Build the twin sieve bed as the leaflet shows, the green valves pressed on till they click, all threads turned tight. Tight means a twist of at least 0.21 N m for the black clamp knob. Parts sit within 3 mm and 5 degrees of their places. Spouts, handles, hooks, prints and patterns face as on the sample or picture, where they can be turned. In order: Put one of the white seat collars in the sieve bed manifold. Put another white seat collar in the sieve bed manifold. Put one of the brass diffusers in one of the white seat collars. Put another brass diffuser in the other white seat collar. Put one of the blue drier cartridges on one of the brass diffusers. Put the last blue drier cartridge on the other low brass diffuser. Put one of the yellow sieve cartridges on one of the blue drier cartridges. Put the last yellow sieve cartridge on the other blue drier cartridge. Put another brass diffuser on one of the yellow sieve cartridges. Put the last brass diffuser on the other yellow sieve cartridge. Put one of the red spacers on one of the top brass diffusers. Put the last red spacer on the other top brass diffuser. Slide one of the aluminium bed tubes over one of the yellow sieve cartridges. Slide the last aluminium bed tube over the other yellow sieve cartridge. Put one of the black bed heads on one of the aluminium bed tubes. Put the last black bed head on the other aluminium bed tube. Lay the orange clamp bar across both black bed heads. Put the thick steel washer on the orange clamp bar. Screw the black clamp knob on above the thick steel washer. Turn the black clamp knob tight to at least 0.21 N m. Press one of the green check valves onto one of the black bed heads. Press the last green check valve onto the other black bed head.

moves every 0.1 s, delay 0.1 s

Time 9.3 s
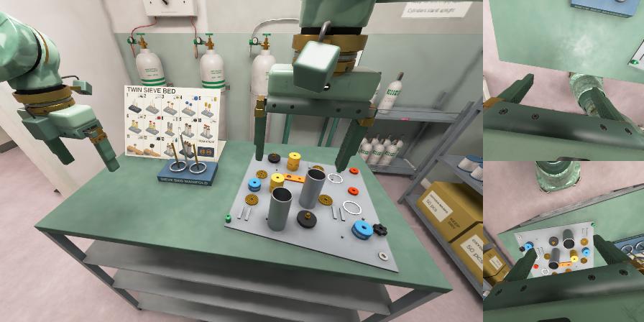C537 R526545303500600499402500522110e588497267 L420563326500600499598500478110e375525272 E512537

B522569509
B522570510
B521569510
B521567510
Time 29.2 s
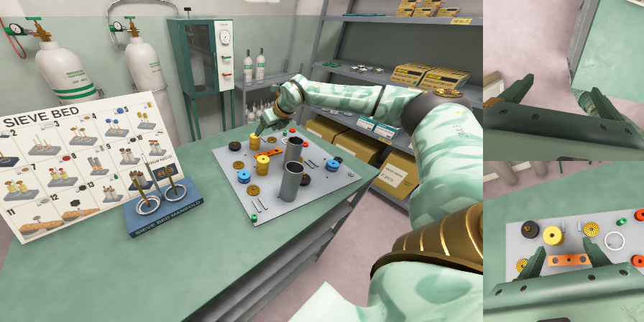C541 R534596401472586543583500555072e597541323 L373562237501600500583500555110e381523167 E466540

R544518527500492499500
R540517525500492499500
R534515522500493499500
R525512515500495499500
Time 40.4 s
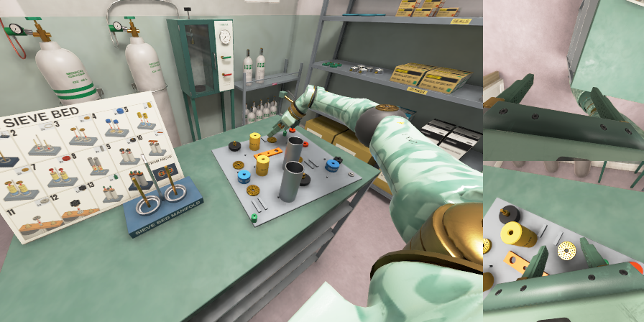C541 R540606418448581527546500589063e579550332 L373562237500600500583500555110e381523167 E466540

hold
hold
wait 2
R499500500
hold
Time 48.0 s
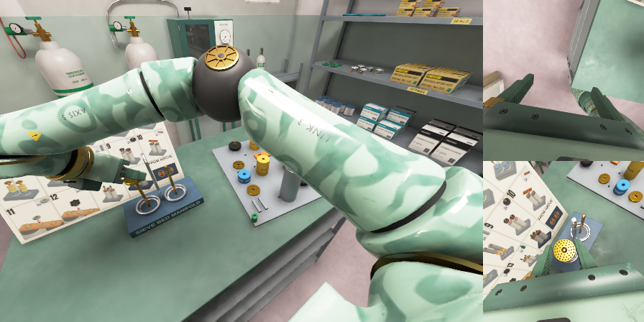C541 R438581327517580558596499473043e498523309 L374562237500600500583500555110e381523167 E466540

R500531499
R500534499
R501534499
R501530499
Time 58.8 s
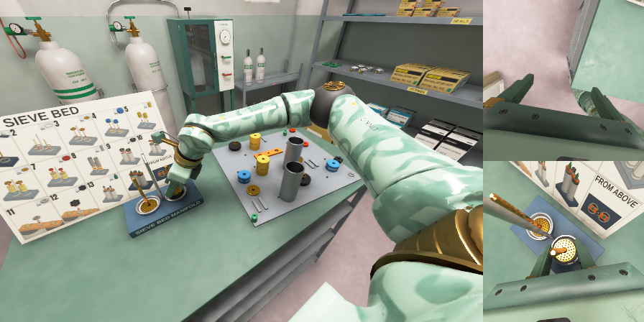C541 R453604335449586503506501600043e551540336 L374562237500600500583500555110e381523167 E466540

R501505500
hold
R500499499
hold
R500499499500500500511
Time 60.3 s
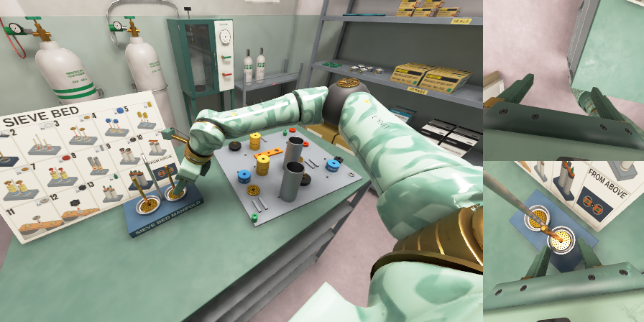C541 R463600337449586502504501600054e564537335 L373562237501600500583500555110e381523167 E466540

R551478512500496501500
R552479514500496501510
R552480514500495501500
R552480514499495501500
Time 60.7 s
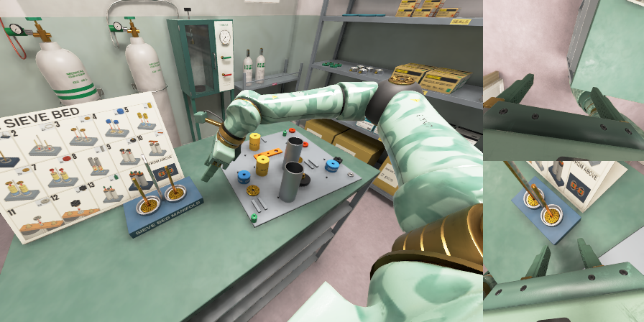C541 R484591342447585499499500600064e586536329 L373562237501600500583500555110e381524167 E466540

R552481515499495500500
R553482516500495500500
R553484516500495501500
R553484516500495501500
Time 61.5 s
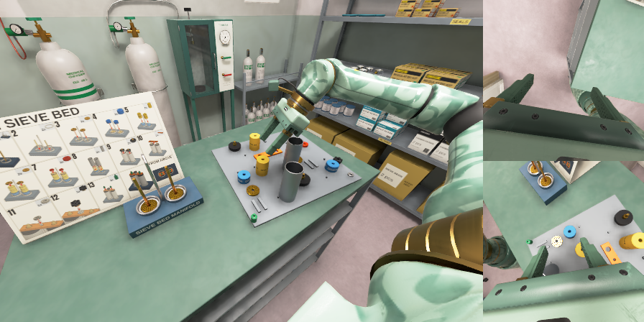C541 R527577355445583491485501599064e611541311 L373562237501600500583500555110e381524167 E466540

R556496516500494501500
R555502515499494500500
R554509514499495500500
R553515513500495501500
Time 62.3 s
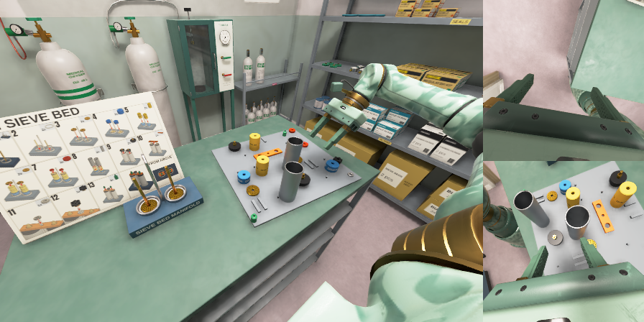C541 R571586365444581481469501595064e616544305 L373562237500600500583500555110e381524167 E466540

R538536506500495500500
R533531505500496500500
R523523503
R514514502500499500500
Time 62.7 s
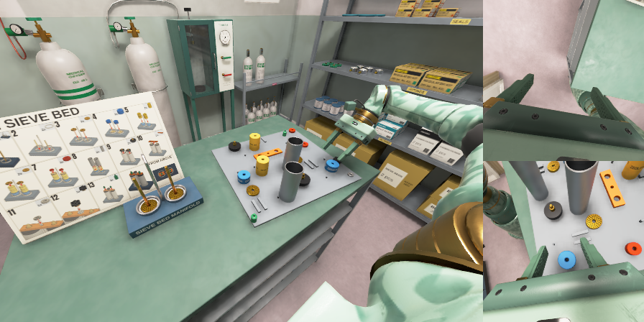C541 R586600367445580477463501593064e614545308 L373562237500600500583500555110e381524167 E466540

R507506501
hold
hold
R500500499
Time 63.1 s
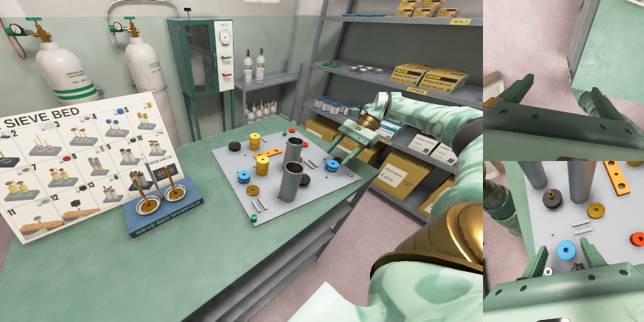C541 R588603367445580476462501593064e613545309 L373562237500600500583500555110e381524167 E466540

hold
R500504500
R500509500
R500515500
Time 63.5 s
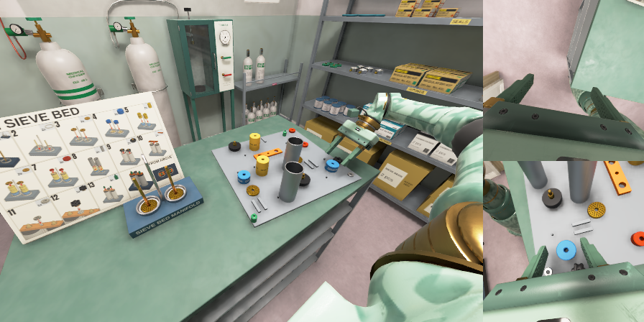C541 R588605367445580476462502593064e613545310 L373562237500600500583500555110e381524167 E466540

R500517500
R501514500
R500509500
R500504500
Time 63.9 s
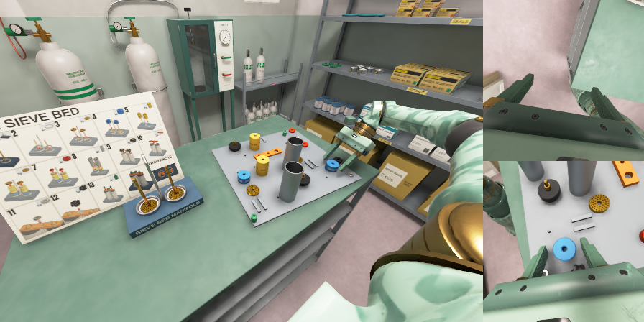C541 R588610367445580476462502593064e611546311 L373562237500600500583500555110e381524167 E466540

hold
hold
R500500499500500500460
R500500499500500500460
R500499500500500500460
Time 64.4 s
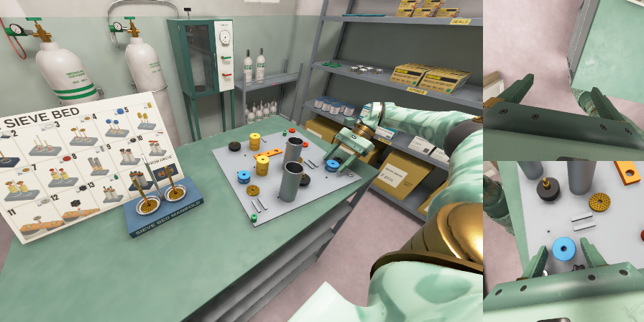C541 R588611367445580476462502593044e611547311 L373562237500600500583500555110e381524167 E466540

R501499500500500500490
R500499500500500500490
R500500499500500500490
hold
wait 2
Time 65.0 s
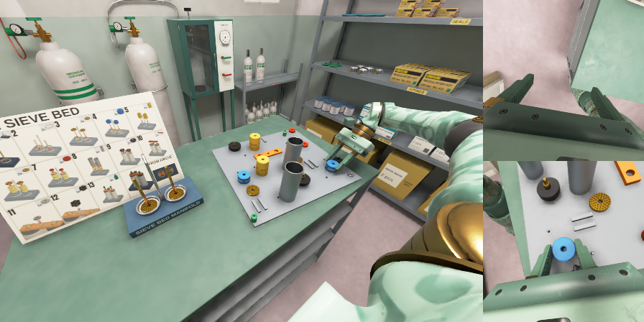C541 R588611367445580476462502593043e611547311 L373562237500600500583500555110e381524167 E466540

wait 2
R500492500501501499500
R500483501501504497500
R500469501502508495500
R498458500502511494500
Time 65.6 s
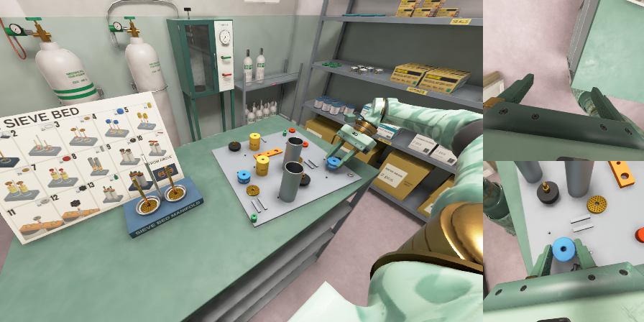C541 R588604367447583481468502595043e615545307 L373562237500600499583500555110e381524167 E466540

R493452498502514494500
R487451495502516493500
R480455492501518494500
R473461488500518495500
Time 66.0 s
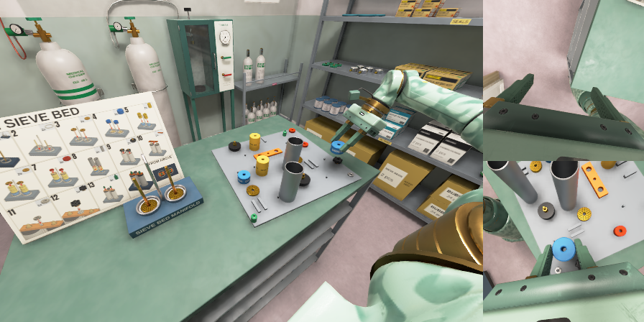C541 R583585366453588495490500600043e621544298 L373562237500600499583500555110e381524167 E466540

R465469485499519497500
R459475482499519498500e505504493
R455483480500518499500e503505496
R452489479500517499500e501504501
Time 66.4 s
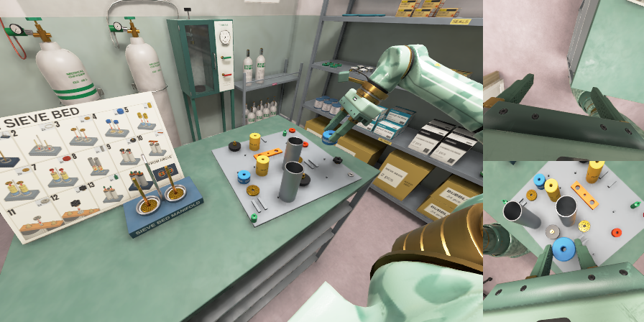C541 R567574359458590507517500599043e623545295 L373562237500600499583500555110e381523167 E466540

R450492478499517500500
R450493477499517501500
R450493477499517501500
R450494477500516501500
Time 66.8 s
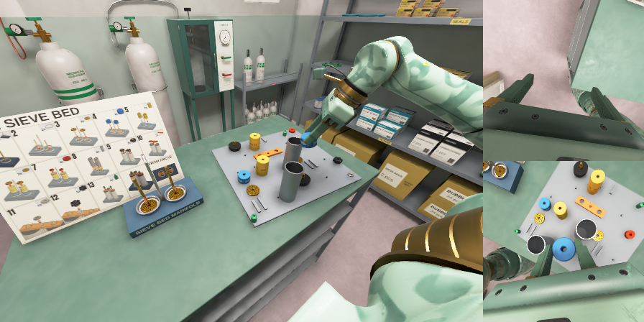C541 R546571351461590518541500591043e621544299 L373562237500600499583500555110e381523167 E466540

R450494477500516501500
R451494477499516501500
R451493478499517500500
R451493478499517500500e461480537 Le500500500
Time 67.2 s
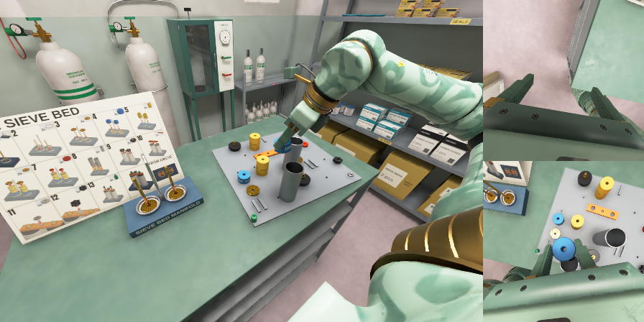C541 R525568342466590526561500579043e611539311 L373562237500600499583500555110e381523167 E466540

R451494477500517501500
R452493477500517501500
R453494477500517500500
R452493477500517500500
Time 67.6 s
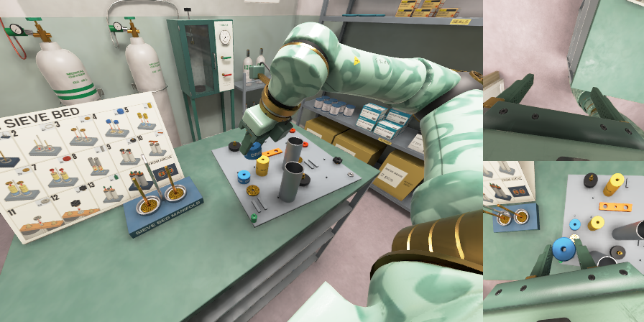C541 R505566333474590534578499562043e589529327 L373562237500600499583500555110e381524167 E466540

R451493477500517501500
R451493476500516501500
R452494477500516500500
R452495479500517500500
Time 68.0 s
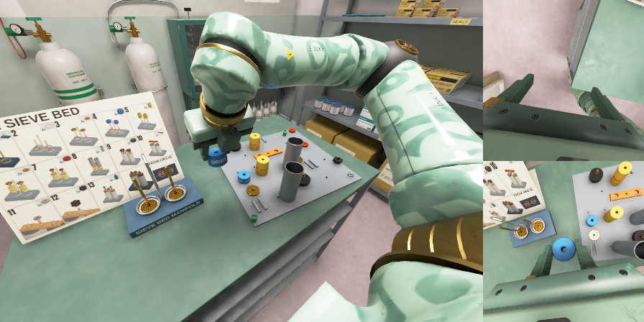C541 R484563324483590540591499541043e559520333 L373562237500600499583500555110e381524167 E466540

R451496482501517501500
R449497484502518502500
R449501489503518501500
R449504496505518501500
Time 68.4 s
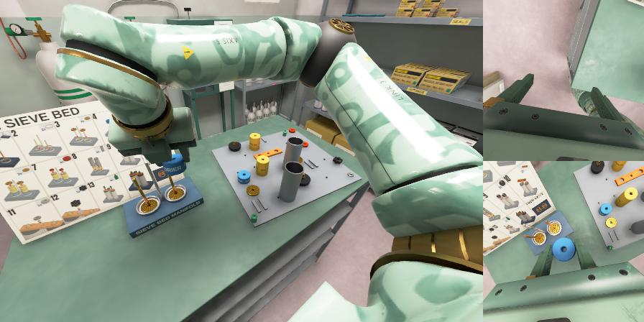C541 R463562319494589545599499516043e530515327 L373562237500600499583500555110e381524167 E466540

R451509506507517501500
R453514514508516501500
R460517518508514501500
R468517517508512501500e465511477
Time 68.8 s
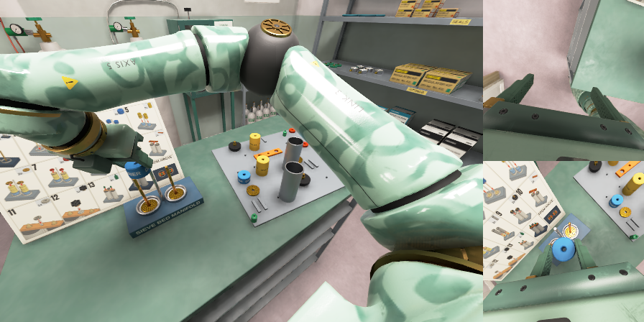C541 R444568323506584554600498491043e509517316 L373562237500600499583500555110e381524167 E466540

R480515512506508500500e477506483
R490512507504504500500e487503489
R497506503
R500502501501500500500
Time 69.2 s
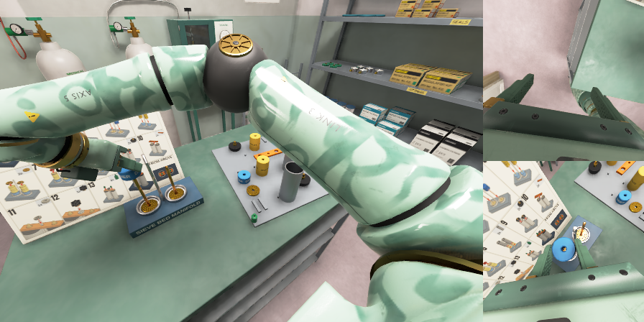C541 R438573327511580559599499483043e501519311 L373563237500600500583500555110e381524167 E466540

hold
hold
R501503500
R501507501
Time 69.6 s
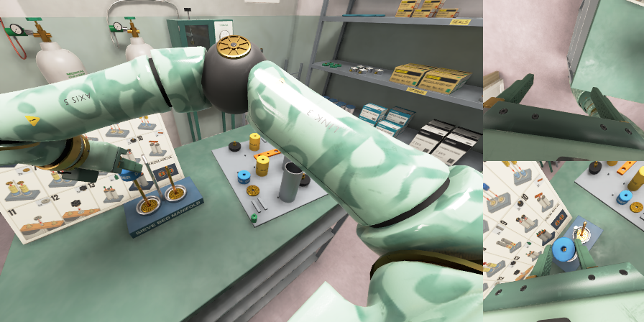C541 R438574327511580559599499483043e501519311 L373563237500600500583500555110e381524167 E466540

R501510501
R500510500
R500514499
R501519499
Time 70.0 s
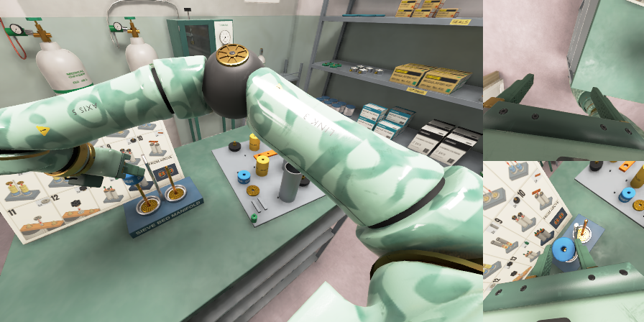C541 R438579327511580559599499483042e501522312 L373563237500600500583500555110e381524167 E466540

R501527500
R500532500e497516502
R500535499e496515500
R501534499e496519501
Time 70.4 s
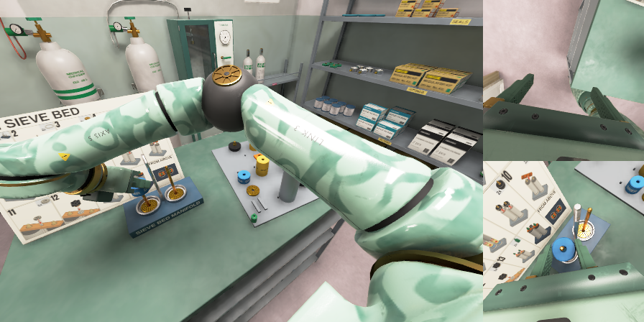C541 R438591327511580559599499483042e499528312 L373562237501600500583500555110e381524167 E466540

R501530499
R501525499
R501518500
R500511500
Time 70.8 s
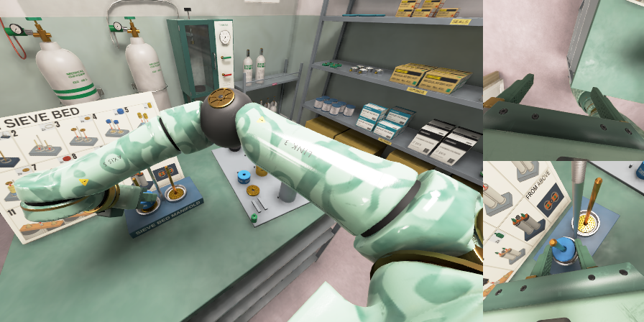C541 R438602327511580559599499483042e498536313 L373562237500600500583500555110e381524167 E466540

hold
R501500499
hold
hold
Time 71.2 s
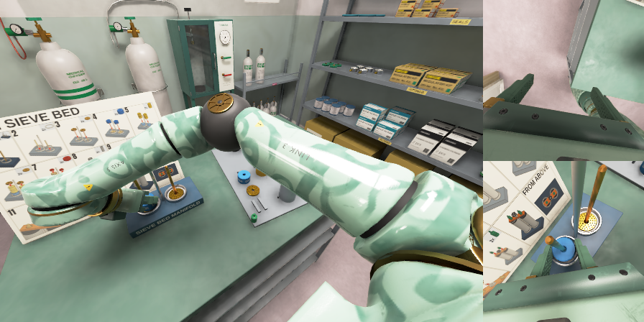C541 R438603327511580559599499483042e498537313 L373562237500600500583500555110e381524167 E466540

R500500500500500500511
hold
hold
hold
R501499499
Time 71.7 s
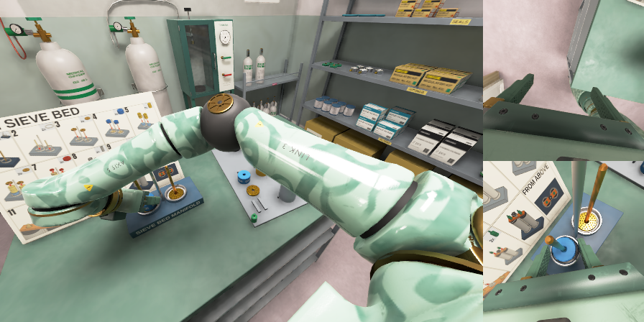C541 R438604327511580559599499483053e498537313 L373562237501600500583500555110e381524167 E466540

R500495498
R500489495499499500500
R500481486499497500500
R503476478499494500500
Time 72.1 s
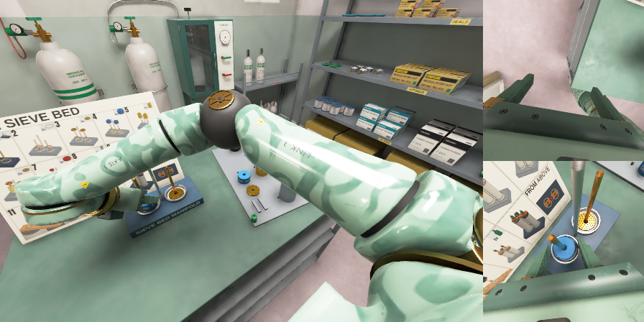C541 R438600324510580559599499485053e498534313 L373562237501600500583500555110e381524167 E466540

R511474479499491500500
R521477486499489500503
R534485500498488500500
R543493512498487500500
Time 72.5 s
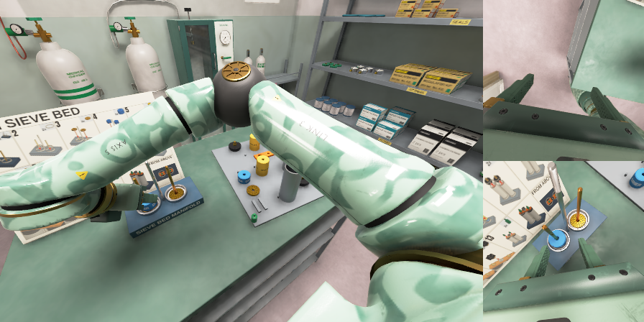C541 R446591318500581558600500500056e507525318 L373563237501600500583500555110e381524168 E466540

R547500522498488500500
R547504526498488499500
R546507528498489499500
R545508528498489499500
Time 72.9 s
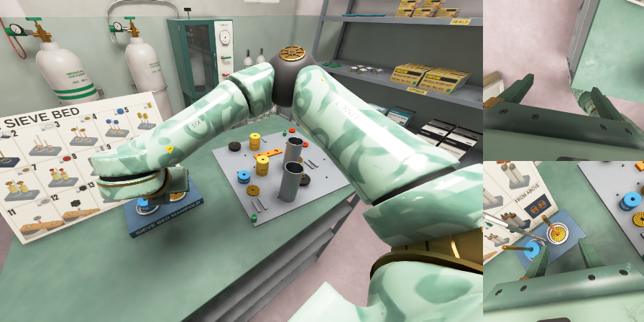C541 R465592327490583555598500518056e531524331 L373562237501600500583500555110e381524167 E466540

R544510529498489499500
R543510529498489499500
R543511530499489499500
R542511530499489499500
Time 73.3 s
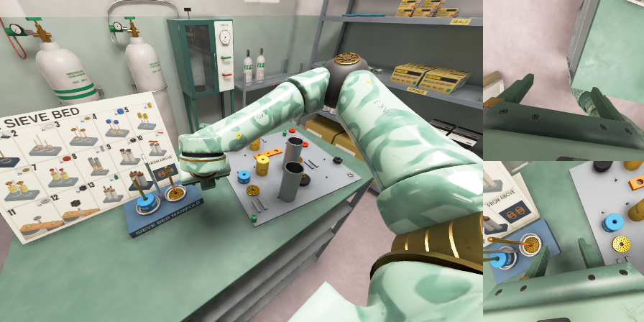C541 R483596339482585550594500534056e558529335 L373562237501600500583500555110e381524167 E466540

R542512531499489499500
R540512530499490499500
R537511528499491499500
R531509524499492500500
